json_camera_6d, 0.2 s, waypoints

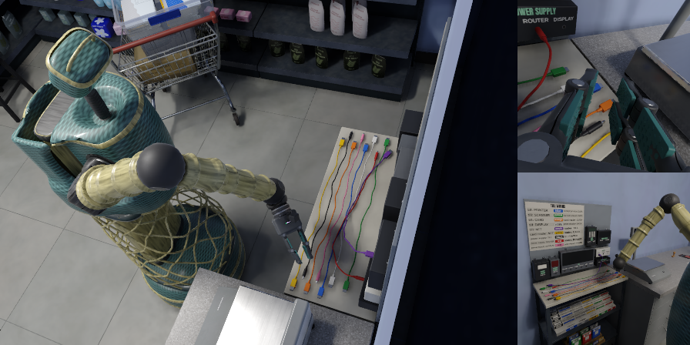R 141 267 1478, 43 90 -9, -90 42 -10, 26. Base. Camera 1503, -15 -54 -83
{"arm": {"position": [0.141, 0.267, 1.478], "rotation": [0.055, -0.125, -0.991, -0.901, 0.422, -0.104], "gripper": 0.026}, "base": [0.000, 0.000, 0.000]}

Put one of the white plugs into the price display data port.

{"arm": {"position": [0.146, 0.267, 1.489], "rotation": [-0.022, -0.102, -0.995, -0.960, 0.279, -0.007], "gripper": 0.026}, "base": [0.000, 0.000, 0.000]}
